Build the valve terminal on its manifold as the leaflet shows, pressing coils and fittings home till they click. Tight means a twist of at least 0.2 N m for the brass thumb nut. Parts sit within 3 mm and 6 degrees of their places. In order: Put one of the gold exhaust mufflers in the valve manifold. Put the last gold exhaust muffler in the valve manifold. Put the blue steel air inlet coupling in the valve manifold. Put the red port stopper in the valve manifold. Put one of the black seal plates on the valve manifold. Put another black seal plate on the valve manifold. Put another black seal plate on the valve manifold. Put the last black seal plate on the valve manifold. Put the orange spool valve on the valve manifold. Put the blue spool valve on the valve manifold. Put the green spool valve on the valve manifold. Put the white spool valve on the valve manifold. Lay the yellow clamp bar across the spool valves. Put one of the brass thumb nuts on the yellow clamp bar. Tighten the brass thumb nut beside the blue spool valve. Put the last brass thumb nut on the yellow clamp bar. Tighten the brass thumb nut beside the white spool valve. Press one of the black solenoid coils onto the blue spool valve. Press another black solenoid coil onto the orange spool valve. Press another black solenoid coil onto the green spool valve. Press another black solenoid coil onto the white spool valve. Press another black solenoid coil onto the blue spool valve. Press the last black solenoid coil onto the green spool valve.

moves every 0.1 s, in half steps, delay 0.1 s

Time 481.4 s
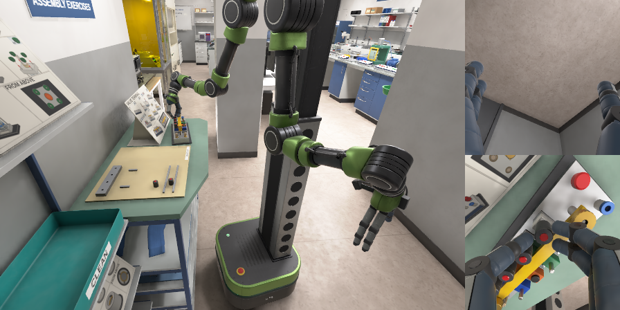C531 R408637602500600503551498586022t500480645i512519646m488519646e482579559 L603622353506600496581498559126t500575645i512426647m488426647e547587419

R509462429
R511470395
R513480371
R514486359
R514492356
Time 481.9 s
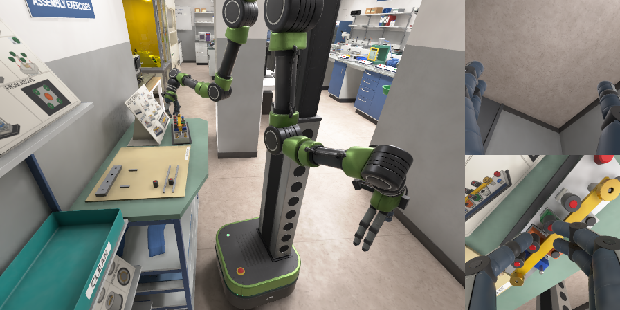C531 R409631584500600503551497586022t500480645i512519646m488519647e490584547 L603622353506600496581498559126t500575645i512426647m488426647e547587419

R514494356497502500500
R514496356
R514496356
R514498356497500500500
R514498356
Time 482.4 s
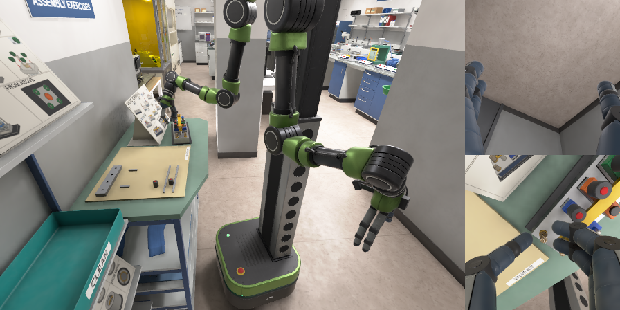C531 R412630554500600503551497586022t500480645i512519646m488519647e501587536 L603622353506600496581498559126t500575645i512426647m488426647e547587419

R514500356
R513502357
R514502356496500501500
R513502357
R514504356
